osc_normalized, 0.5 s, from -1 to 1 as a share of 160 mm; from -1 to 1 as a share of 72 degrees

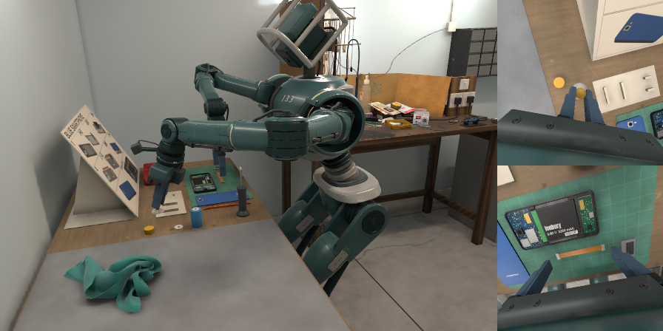R 322 -85 41, -1 0 -100, 2 -100 0, 110. L 532 200 66, 31 -15 -94, -44 -90 0, 17. Base. Camera 499 1144 480, -21 -92 -33, -97 24 -4

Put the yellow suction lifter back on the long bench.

[0.000, 0.000, 0.000, 0.000, 0.000, 0.000, -1.00, 0.456, 0.264, 0.004, -0.001, -0.004, 0.334, 0.99, 0.000, 0.000, 0.000]
